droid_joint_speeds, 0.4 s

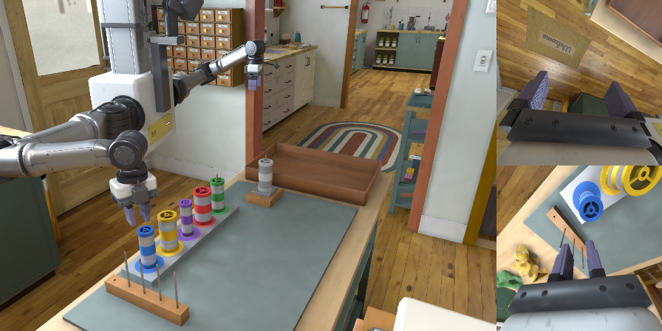R joints 87 108 -79 122 -85 96 -125, 272 -551 1032, 0 0 -100, 66 76 0, 24. L joints -5 89 32 113 100 -116 24, 345 517 1135, 0 0 -100, 0 -100 0, 94. Torso joints 459. Base. Camera 698 -1266 1513, -19 90 -40, 98 21 0

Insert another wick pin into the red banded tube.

[0.00, 0.11, -0.24, -0.30, -0.12, -0.19, -0.42, 0.75, 0.00, 0.00, 0.00, 0.00, 0.00, 0.00, 0.00, 0.00, 0.002, 0.000, 0.000, 0.000]
